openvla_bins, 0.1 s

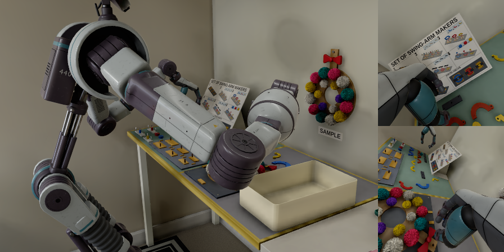R 318 67 1384, 4 96 29, 8 -29 95, 15, tips 21 40 153, 34 76 154, 9 75 154. L 8 -113 1978, 4 95 29, -89 17 -42, 49, tips 21 -23 153, 33 -93 155, 9 -93 154. Base. Camera 620, -5 -96 -29

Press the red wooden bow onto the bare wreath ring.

128 127 128 128 128 128 76 128 125 128 128 131 128 128 130 128 128 128 128 128 128 128 106 128 128 128 128 128 128 128 128 128 128 128 128
